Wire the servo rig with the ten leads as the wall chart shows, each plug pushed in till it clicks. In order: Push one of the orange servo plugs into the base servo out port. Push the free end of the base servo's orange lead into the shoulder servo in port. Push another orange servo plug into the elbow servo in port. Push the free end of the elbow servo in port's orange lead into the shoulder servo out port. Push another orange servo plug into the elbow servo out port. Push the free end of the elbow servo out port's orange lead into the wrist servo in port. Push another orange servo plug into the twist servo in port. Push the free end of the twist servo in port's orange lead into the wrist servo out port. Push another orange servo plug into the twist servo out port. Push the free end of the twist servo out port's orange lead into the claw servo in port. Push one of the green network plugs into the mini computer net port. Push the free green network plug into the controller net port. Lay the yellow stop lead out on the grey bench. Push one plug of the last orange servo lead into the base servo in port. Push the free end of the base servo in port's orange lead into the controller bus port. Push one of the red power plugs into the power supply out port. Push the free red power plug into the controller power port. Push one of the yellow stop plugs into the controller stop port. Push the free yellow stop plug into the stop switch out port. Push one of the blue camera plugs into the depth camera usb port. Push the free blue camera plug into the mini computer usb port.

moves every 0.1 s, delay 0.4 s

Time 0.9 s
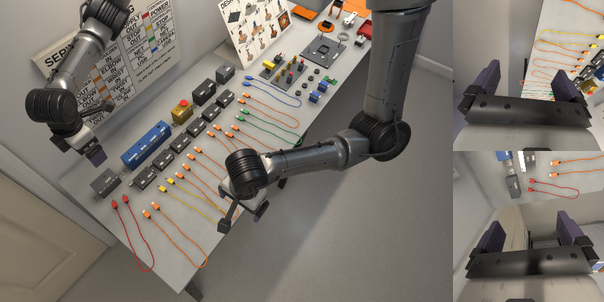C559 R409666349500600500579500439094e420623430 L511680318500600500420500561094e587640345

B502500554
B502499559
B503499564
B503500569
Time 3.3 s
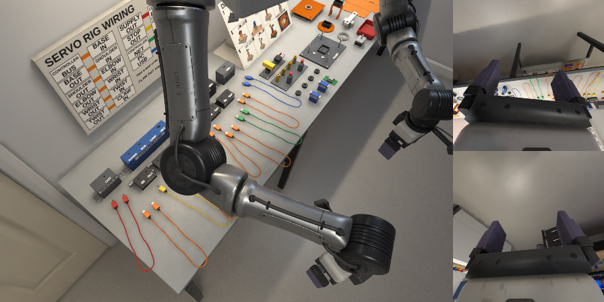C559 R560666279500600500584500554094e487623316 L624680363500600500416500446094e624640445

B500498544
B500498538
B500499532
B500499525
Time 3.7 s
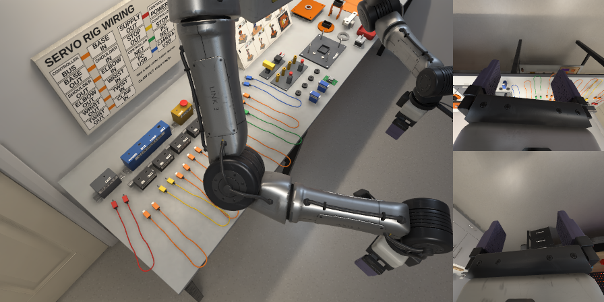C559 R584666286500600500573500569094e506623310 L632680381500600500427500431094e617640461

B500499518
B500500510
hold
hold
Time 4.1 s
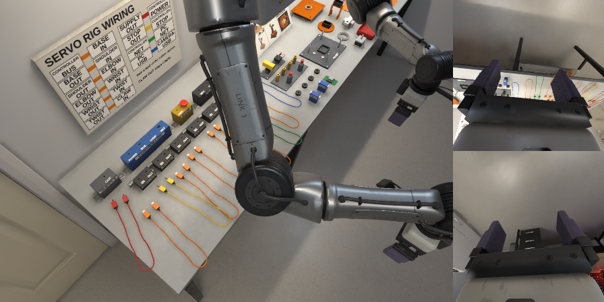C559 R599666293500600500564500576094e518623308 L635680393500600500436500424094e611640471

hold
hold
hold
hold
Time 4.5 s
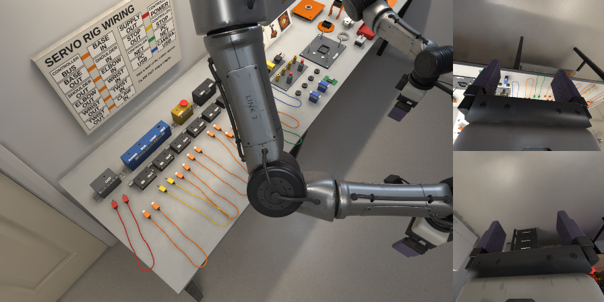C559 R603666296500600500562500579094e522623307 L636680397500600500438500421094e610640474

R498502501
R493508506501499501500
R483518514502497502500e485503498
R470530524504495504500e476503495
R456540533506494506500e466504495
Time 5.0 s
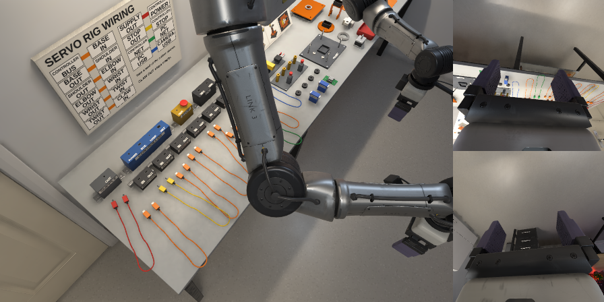C559 R603666296500600500562500579094e522623307 L636680397500600500438500421094e610640474

R440548545509493508500e458505496
R422552556512493511500e451504496
R403552566516494514500e445500497
R386545575519495517500e442496497
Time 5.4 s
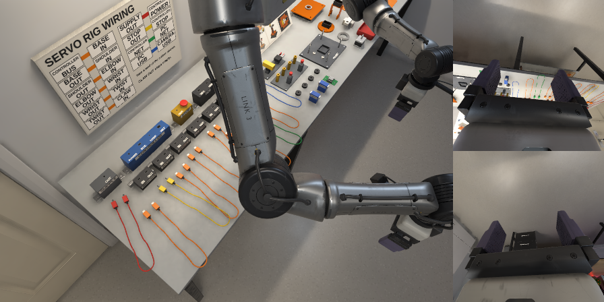C559 R596673301497600503559500581094e516624307 L636680397500600500438500421094e610639474

R372532581522497520500e440491497
R365516582522500522500e442486498
R368501573518504524500e449482498
R378489561513506526500e457481497
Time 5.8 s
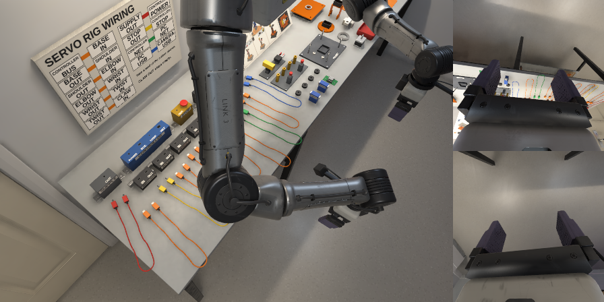C559 R566694324481597518551494586094e497626305 L636680397500600500438500421094e610640474

R392480550510507525500e464482497
R406473542508506523500e470482498
R424472533506505520500e477484498
R444476524504504516500e483488499
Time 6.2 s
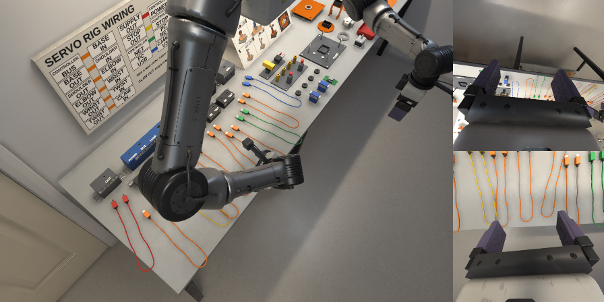C559 R512702357455578543554485583094e473621305 L636680397500600500438500421094e610639474

R466483515503503510500e490492499
R484491507501502505500
R496497502
hold
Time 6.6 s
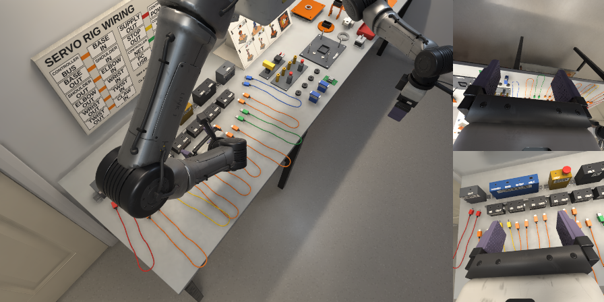C559 R473692375438555556564496576094e460613304 L636680397500600500438500421094e610639474

hold
L500501500
R501505500e501506500 L500505500e500505500
R500512500e501513500 L500512500e500513500
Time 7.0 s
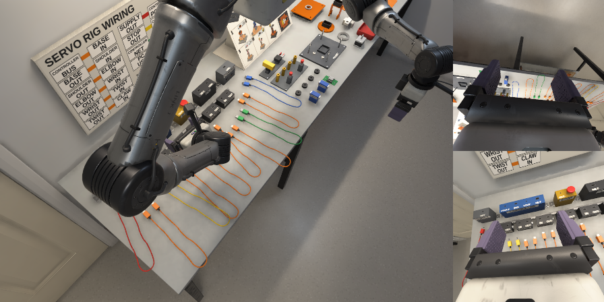C559 R463688380435547559567500574094e457611304 L636680397500600500438500421094e610639474

R500520500e500520500 L500519500e500520500
R500525500e501524501 L500525500e499522500
R500527500e501525502 L500527500e499522500
R500525500e501524502 L500525500e499522500
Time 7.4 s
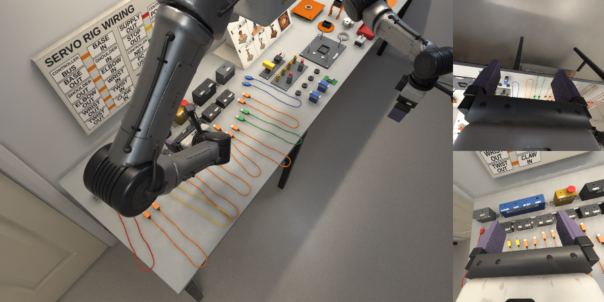C559 R464689379434547559567500574094e457612304 L636681397500600500438500421094e610640474

R500522500e500522500 L500521500e500521500
R500521500e500521500 L500520500e500521500
R500520500e500521500 L500520500e500521500
R500520500e500521500 L500520500e500521500
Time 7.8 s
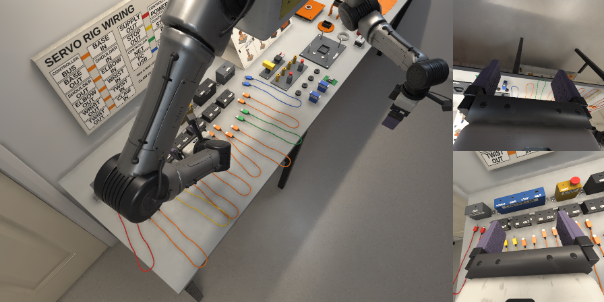C559 R463700379434547559567500574094e458621304 L636692397500600500438500421094e609649474

R500519500e500521499 L500520500e501521500
R500516500e499519498 L500516500e502521500
R500509500e499512498 L500509500e501514500
Re499504499 L500502500
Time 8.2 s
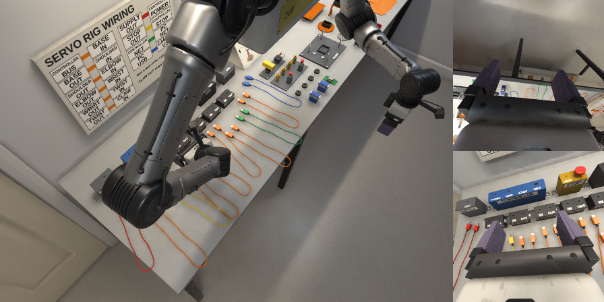C559 R463708380434547559567500574094e458630304 L636700397500600500438500421094e609658474

hold
hold
R500500500500500500460
R500500500500500500460
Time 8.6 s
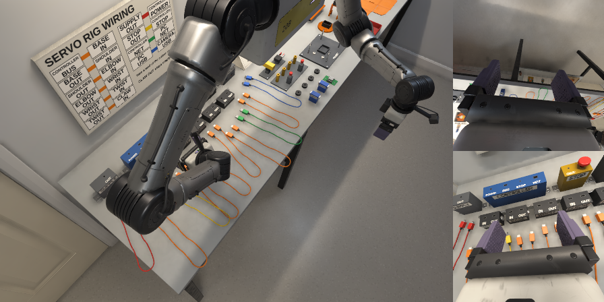C559 R463714380434547559567500574094e457637304 L636706397500600500438500421094e610666474

R500501500500500500460
R500501500
hold
R500500500500500500460
R500500500500500500465
hold
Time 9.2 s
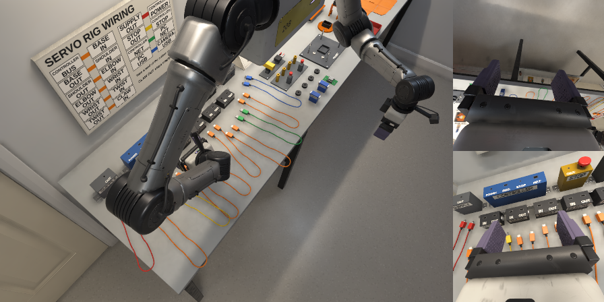C559 R463714379434547559567500574092e457637304 L636706397500600500438500421094e610666474

hold
hold
hold
hold
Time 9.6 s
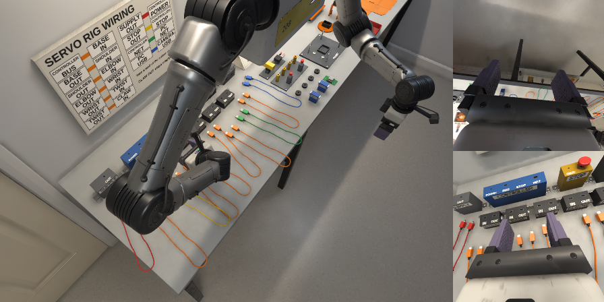C559 R463714380434547559567500574056e457637304 L636706397500600500438500421094e610666474

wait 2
R499510499500501500481
R497520498501502501500
R496532498501502501500
R497538498500502500500
R499536498
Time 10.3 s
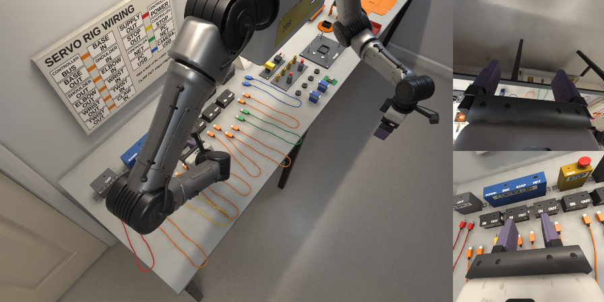C559 R463714380434547559567500574044e457637304 L636706397500600500438500421094e610666474

R500530499
R500524500
R500519500
R500515500
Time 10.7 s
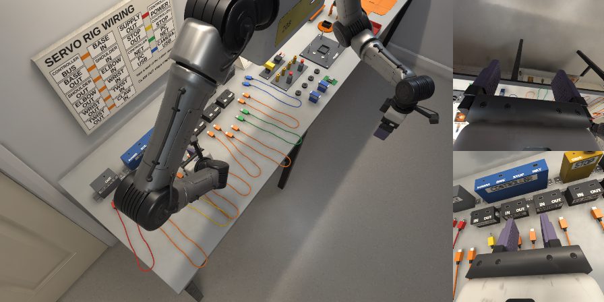C559 R462725379436546561569500572037e459643307 L636706397500600500438500421094e610666474

R500511499
R500506500
hold
hold
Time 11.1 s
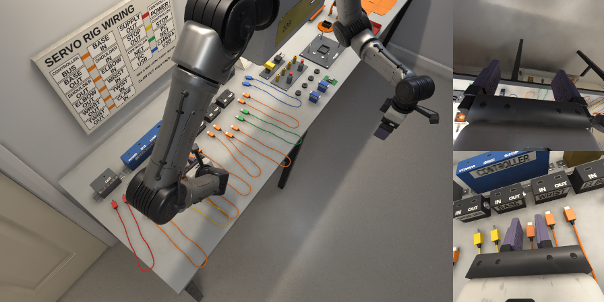C559 R462736379436546561569500572025e462649312 L636706397500600500438500421094e610666474

R499500500500501500475
hold
hold
hold
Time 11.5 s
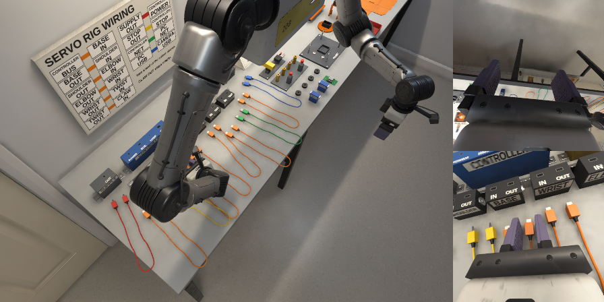C559 R462739379436547561569500572025e463650314 L636706397500600500438500421094e610666474

hold
hold
hold
hold
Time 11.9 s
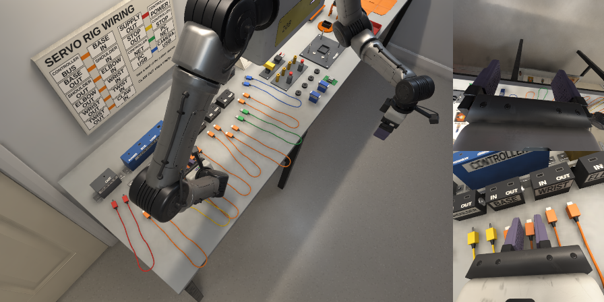C559 R462739379437547562570500572018e463650314 L636706397500600500438500421094e610666474

R500496500498499498500
R500492500496499496500
R498484500493499492500
R498478501491499489500
R497472502489499487500
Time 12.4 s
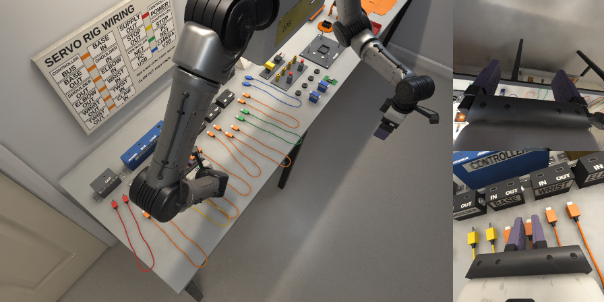C559 R462739379437547562570500572015e463650314 L636706397500600500438500421094e610666474

R498470502488499486500
R498469502488499485500
R498469502488499486500
R498469502488499486500
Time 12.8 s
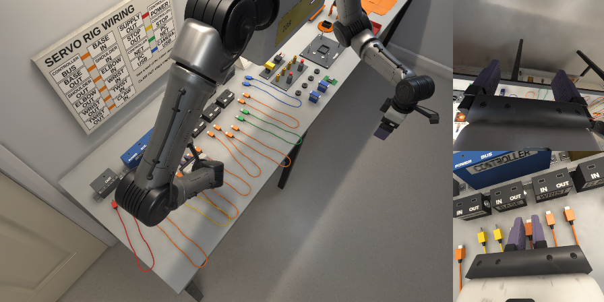C559 R461730379444564553568500573015e456641308 L636706397500600500438500421094e610666474

R497470502488499486500
R490474505488499486500
R483478508488499486500
R477485512488498486500
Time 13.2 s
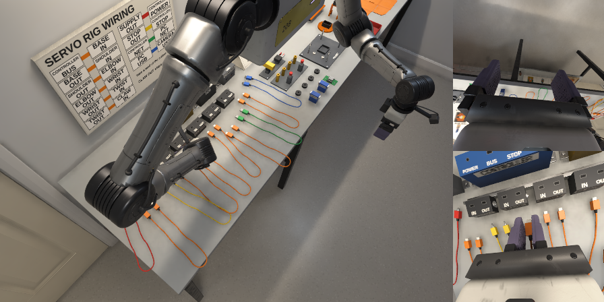C559 R460719380456580541567499574015e449633306 L636706397500600500438500421094e610666474

R474493514488498485500
R472503515488499485500e484501518
R473511514488499486500
R478520511488498486500
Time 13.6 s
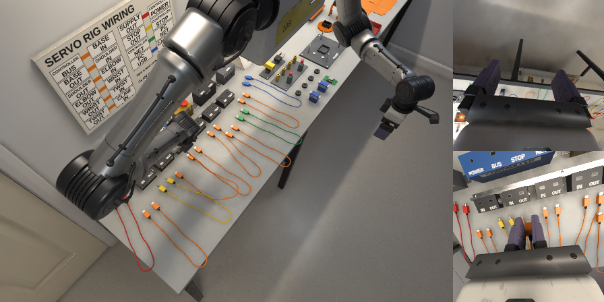C559 R455708382473593525566499575015e440623307 L636706397500600500438500421094e610666474

R483527509488498486500
R491530505488499485500
R497529502488499486500
R500522500490499488500
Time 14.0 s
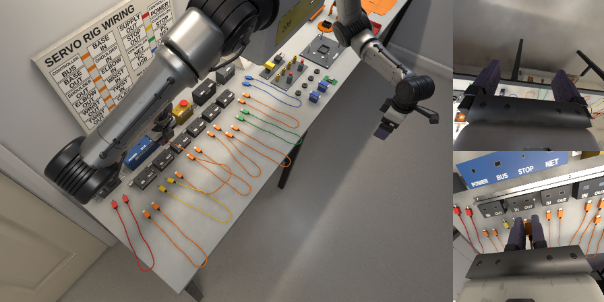C559 R444710388492599508564499577015e433623314 L636706397500600500438500421094e610666474

R500514500492499491500
R500507499
hold
R501500499500500500500
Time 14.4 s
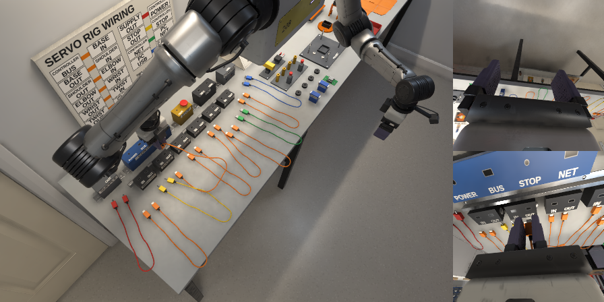C559 R441722390512599491562500578015e429630325 L636706397500600500438500421094e610666474

hold
hold
hold
hold
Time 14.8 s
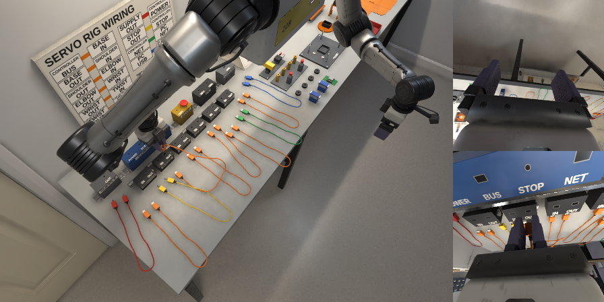C559 R441725390518597486562500579015e429633330 L636706397500600500438500421094e610666474

hold
R499505500495500494500
R498510501491500489500
R497513503490500487500
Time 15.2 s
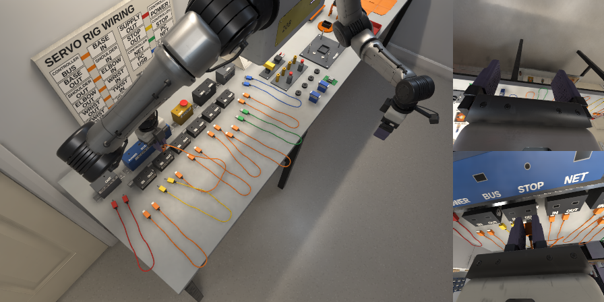C559 R441725390518597486562500579015e429633330 L636706397500600500438500421094e610666474

R498512502490500487500e502515523
R499509501494500492500
R500506501498500497500
R500506500
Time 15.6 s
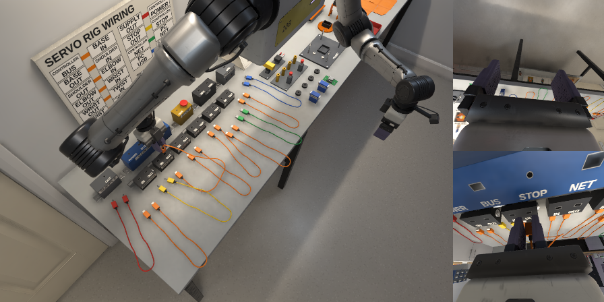C559 R440728390528593478562500579015e428635334 L636706397500600500438500421094e610666474

R500506499
R500506500
R500506500
R500507500
